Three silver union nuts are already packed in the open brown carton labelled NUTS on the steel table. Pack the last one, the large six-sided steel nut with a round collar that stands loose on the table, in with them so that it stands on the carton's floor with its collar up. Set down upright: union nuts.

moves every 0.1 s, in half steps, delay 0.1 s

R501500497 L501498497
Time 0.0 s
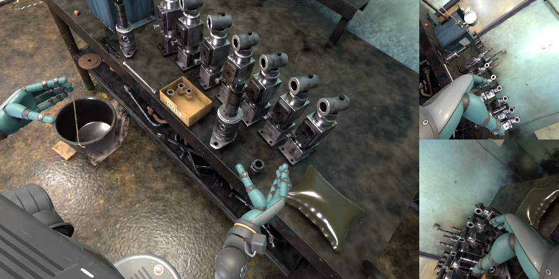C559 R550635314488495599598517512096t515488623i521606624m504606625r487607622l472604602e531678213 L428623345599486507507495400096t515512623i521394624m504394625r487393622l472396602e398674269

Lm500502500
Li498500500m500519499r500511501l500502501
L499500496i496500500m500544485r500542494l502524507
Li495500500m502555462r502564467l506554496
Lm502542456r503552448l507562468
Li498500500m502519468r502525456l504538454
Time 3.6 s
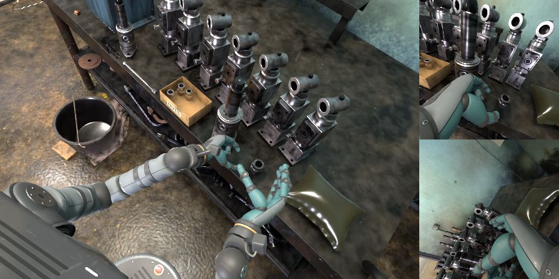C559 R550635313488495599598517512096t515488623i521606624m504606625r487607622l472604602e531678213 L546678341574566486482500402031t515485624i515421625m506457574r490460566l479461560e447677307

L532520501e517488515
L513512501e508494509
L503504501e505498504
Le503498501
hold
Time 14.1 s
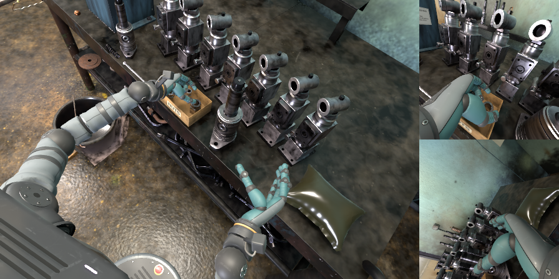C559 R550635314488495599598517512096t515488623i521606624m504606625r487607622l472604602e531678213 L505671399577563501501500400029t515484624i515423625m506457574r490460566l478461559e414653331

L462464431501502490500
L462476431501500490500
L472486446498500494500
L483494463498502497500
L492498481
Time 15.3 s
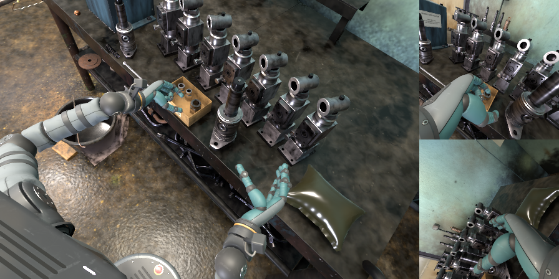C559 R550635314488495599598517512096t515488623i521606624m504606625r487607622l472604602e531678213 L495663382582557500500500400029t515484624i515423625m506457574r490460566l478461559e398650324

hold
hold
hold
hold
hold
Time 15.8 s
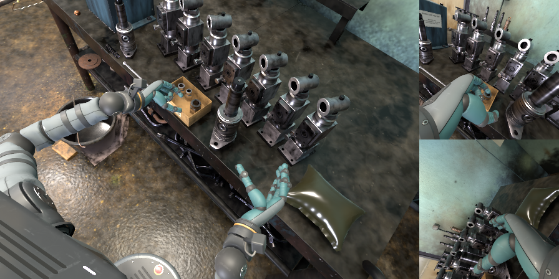C559 R550635314488495599598517512096t515488623i521606624m504606625r487607622l472604602e531678213 L495663382582558500500500400029t515484624i515423625m506457574r490460566l478461559e398649324

hold
hold
hold
hold
hold
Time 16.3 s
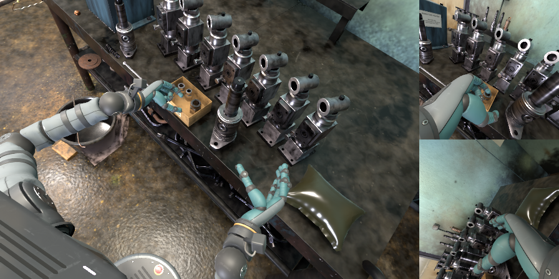C559 R550635314488495599598517512096t515488623i521606624m504606625r487607622l472604602e531678213 L495663382582557500500500400029t515484624i515423625m506457574r490460566l478461559e398649324

done
